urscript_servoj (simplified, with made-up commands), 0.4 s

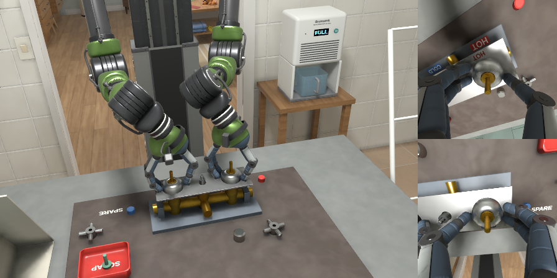R joints -9 18 87 39 -95 107, 574 -77 115, 1 -1 -100, -2 -100 1, 53, tips 0 -36 145, 12 34 146, -12 34 146. L joints -24 19 85 -39 -95 -106, 578 71 114, 0 -1 -100, 55 84 -1, 52, tips 0 35 145, 12 -35 146, -12 -33 146. Torso joints 790. Base. Camera 1346 -132 693, -84 17 -51, 22 98 -4
right: servoj([-0.1567, 0.3198, 1.5144, 0.6723, -1.6571, 1.8639])
right: rq_move(148)
right: set_thumb([0.000, -0.036, 0.145])
right: set_index([0.012, 0.034, 0.146])
right: set_middle([-0.012, 0.034, 0.146])
left: servoj([-0.4234, 0.3352, 1.4876, -0.6827, -1.6617, -1.8416])
left: rq_move(149)
left: set_thumb([0.000, 0.035, 0.145])
left: set_index([0.012, -0.035, 0.146])
left: set_middle([-0.012, -0.033, 0.146])
set_torso([0.790])
set_base([0.000, 0.000, 0.0000])

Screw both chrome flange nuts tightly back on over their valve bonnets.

right: servoj([-0.1602, 0.4250, 1.3612, 0.7007, -1.9575, 1.4329])
right: rq_move(169)
right: set_thumb([0.000, -0.030, 0.145])
right: set_index([0.012, 0.028, 0.147])
right: set_middle([-0.012, 0.029, 0.146])
left: servoj([-0.4205, 0.4415, 1.3284, -0.7028, -1.9640, -1.4014])
left: rq_move(166)
left: set_thumb([0.000, 0.033, 0.145])
left: set_index([0.012, -0.029, 0.146])
left: set_middle([-0.012, -0.028, 0.146])
set_base([0.000, 0.000, -0.0001])
